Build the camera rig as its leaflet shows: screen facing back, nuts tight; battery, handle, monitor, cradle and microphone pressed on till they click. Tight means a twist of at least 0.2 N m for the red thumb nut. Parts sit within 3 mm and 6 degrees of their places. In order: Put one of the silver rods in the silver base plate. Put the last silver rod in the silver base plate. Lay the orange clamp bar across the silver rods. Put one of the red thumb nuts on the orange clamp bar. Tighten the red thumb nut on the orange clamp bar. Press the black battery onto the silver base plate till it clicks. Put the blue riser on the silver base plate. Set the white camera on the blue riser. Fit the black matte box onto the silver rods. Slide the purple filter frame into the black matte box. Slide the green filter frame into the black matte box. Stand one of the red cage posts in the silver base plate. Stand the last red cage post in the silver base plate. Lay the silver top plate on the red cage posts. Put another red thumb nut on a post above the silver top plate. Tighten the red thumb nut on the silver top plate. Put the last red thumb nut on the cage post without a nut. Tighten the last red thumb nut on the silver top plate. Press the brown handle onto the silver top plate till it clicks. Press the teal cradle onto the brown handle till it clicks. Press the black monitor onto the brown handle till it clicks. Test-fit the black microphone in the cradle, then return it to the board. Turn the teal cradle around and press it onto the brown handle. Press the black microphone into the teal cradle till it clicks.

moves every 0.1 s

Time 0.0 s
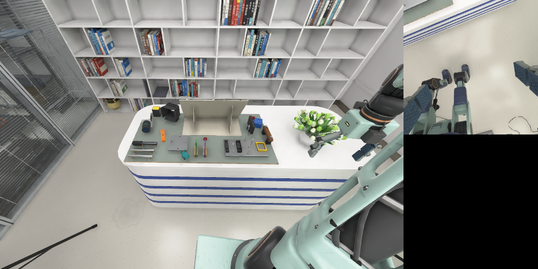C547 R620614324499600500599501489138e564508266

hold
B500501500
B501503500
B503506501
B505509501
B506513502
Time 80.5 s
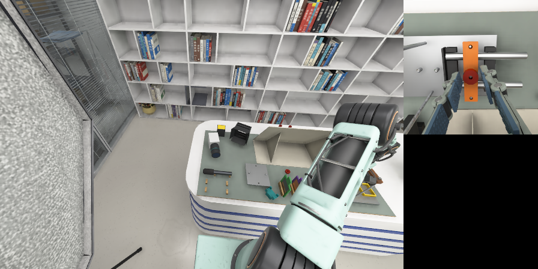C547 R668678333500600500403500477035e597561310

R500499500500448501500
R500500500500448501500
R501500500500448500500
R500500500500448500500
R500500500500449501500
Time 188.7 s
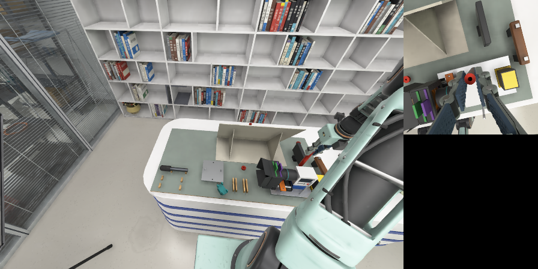C547 R630642350502597525599500489017e576520286

R499522500e506508509
R500522500e506508509
R500522499e508509508
R500521500
R500520500
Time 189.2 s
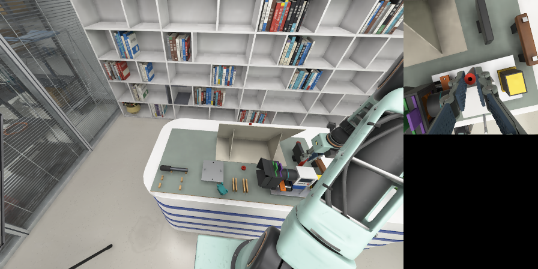C547 R630654350502597525599500489017e580525291

R500518500
R500515500
R500512499
R500511499
R500508500
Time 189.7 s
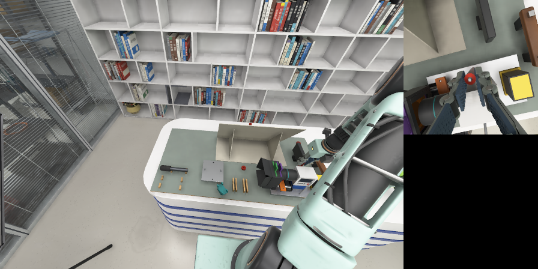C547 R630661350502597525599500489017e584528293

R499506500
R499505500
R500503500
hold
R500500500
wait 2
R500500500500500500515
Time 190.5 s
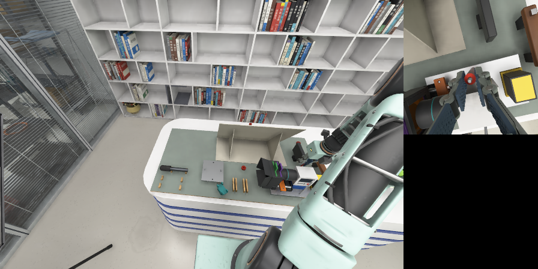C547 R630663350503597525599500489017e585530294

R500500500500500500511
hold
hold
hold
hold
R500495500
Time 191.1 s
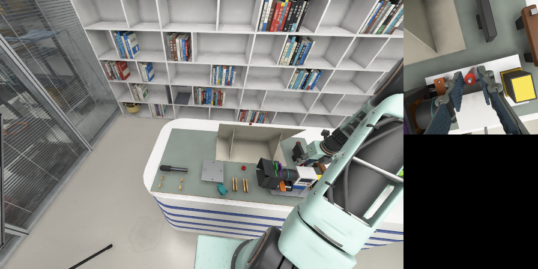C547 R630663350503597525599500489028e585530294

R500485500
R498474501
R495465504499501500500
R490458510499501500503
R482457517499501500500
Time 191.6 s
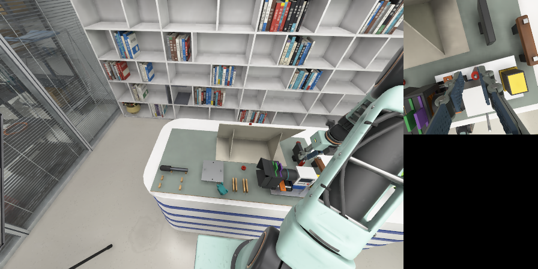C547 R627648352503597525599500488030e576522290

R477458522499501500503
R474460525499501501500
R472460527499501501500
R473462527499501500500
R472465528499501500503
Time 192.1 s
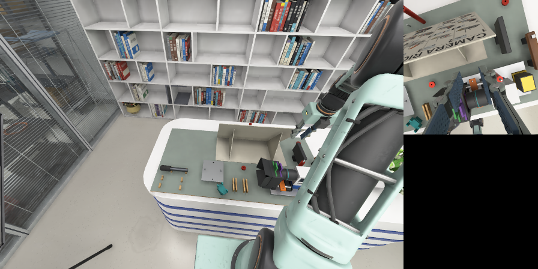C546 R614626365503597523599500486033e563516289

R471468528499502501500
R475478524499502501500
R484492516499501500500
R491501509
hold
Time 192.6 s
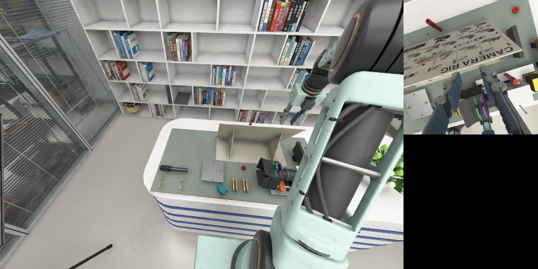C547 R602616376503598521599500484036e557517291

R499501500500500501503
hold
hold
hold
hold
B500498500
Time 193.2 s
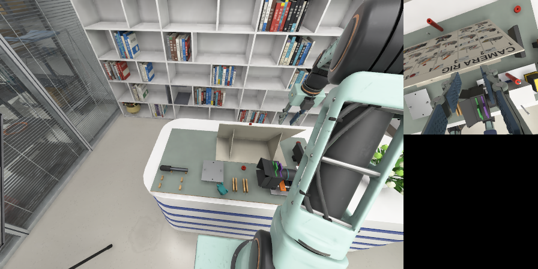C547 R602617376502598521599501484039e558517292

B500494500
B500488500
B500481500
B500476500
B500472500
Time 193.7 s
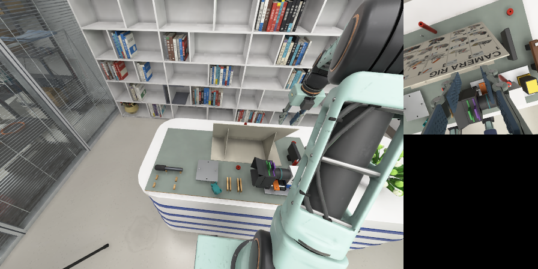C547 R602617376502598521599501484039e556517292

B500468500
B500466500
B500466500
B500467500
B500469500
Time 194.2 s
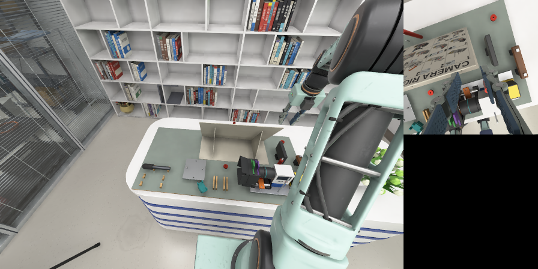C547 R602617376502598521599501484039e556517292

B500472500
B500476500
B500482500
B500489500
B500495500
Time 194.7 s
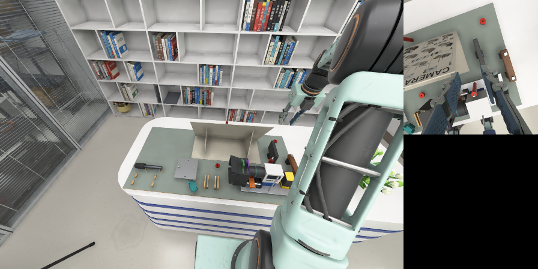C546 R602617376502598521599501484039e557517292

hold
hold
R494497505
R488495512499501500500
R478502522
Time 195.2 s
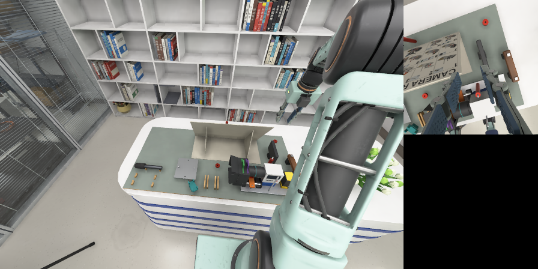C546 R599615380503598520599501483039e557517293

R469511530499501500500
R464518534
R463521534500501500500
R465523534
R465524534500501500500
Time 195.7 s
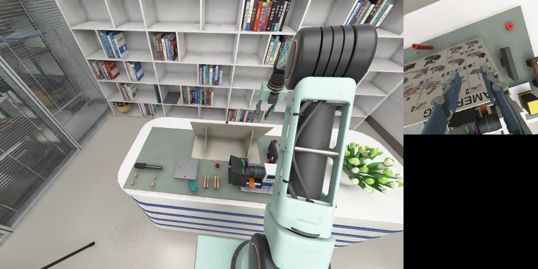C547 R580626398503598519598501481039e551526306

R465524533
R464524533500501500500
R464524534
R466525533
R465526533501501500500
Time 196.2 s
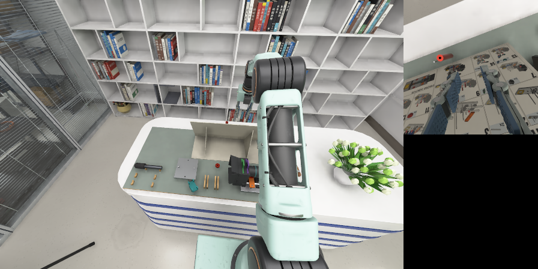C547 R561640416503598517598500480039e544541321

R467526532
R468528531500501500500
R473529526
R481526518
R490519510501501500500
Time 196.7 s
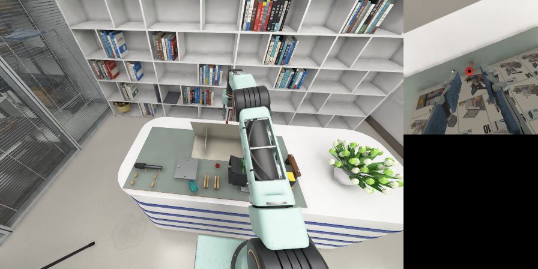C547 R546654430504599516598499478039e538564333

R497509505
hold
hold
hold
hold
hold
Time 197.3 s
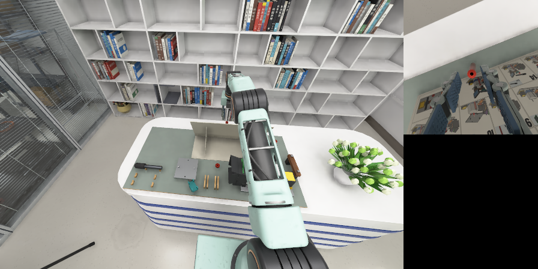C547 R546655431504598517597500478039e537567334

hold
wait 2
R501507500
R501515499499500501500
R500520499
R500521500
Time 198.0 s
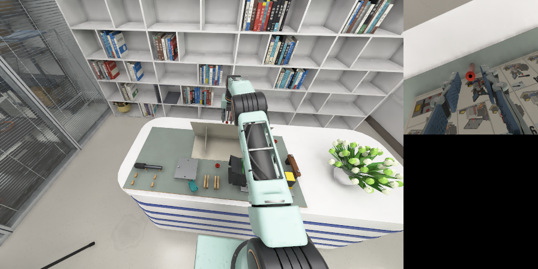C547 R546662430503599516597500478039e538570334

R499519500
R500516500
R500509500
hold
hold
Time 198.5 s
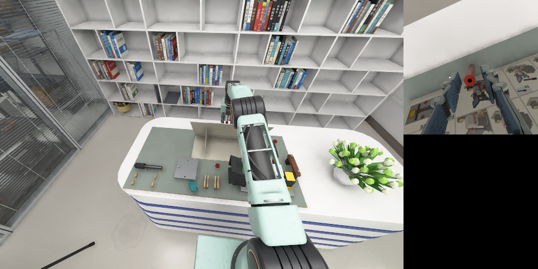C547 R546668430503599516597500478039e538573335

R500499500500500500469
hold
hold
hold
hold
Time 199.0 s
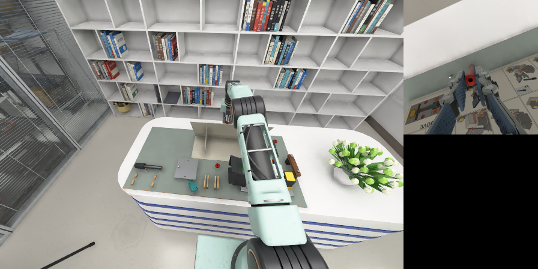C547 R546667430503599516597500478017e538573335

hold
hold
hold
R500491500
R500480500
R500467498
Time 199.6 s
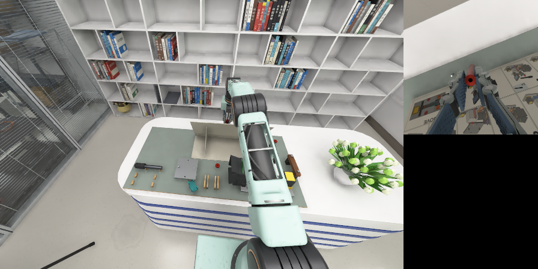C547 R546662430503599516597500478017e538571335

R500458495
R500452493500499500500
R500449491
R500447490499499500500
R501448489
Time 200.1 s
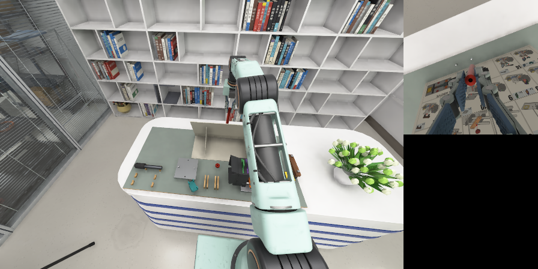C546 R546635426503599516598501479017e538554329

R501448489499499500500
R502448487500499500500
R504451482500499500500
R507453476
R511458470499499500500
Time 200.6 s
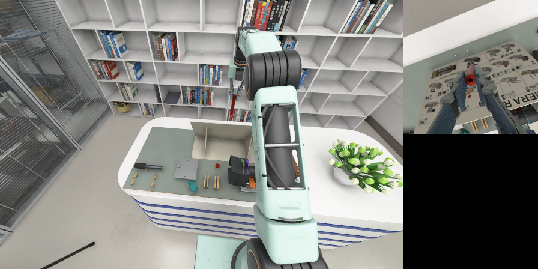C547 R548608416503599517598501481017e538538319

R514463466
R517470460499499499500
R519477456499498499500
R521485454
R523491453
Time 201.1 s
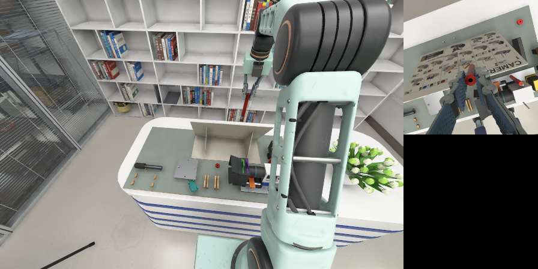C546 R558595393503599517599500483017e541518297

R524496452499499500500
R523499452
R523500452
R523500453499499500500
R523500453
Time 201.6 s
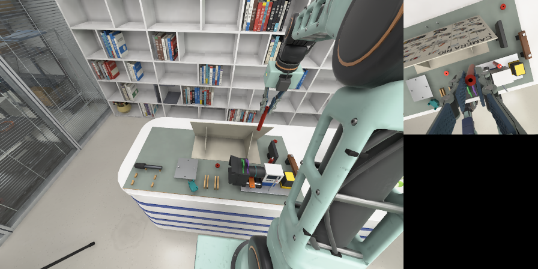C547 R571595366502598517599500485017e544507275

R524500452
R524502452499499500500
R523506453
R522513456499499500500
R521521457
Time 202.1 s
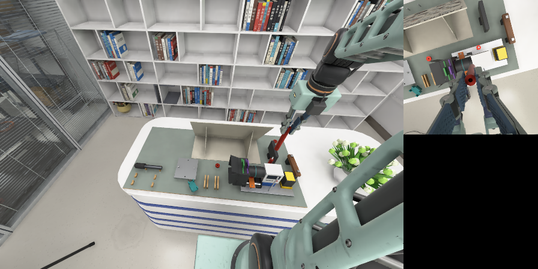C546 R583599341502598517599501487017e544504255

R518530463499499499500
R515537469
R510542479499499500500
R506543487499499500500
R504534493499499499500
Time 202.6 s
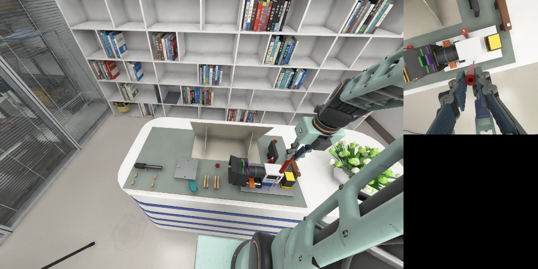C547 R589620328502599516599500489017e546504255

R501523497
R500511499
hold
hold
hold
R500502501
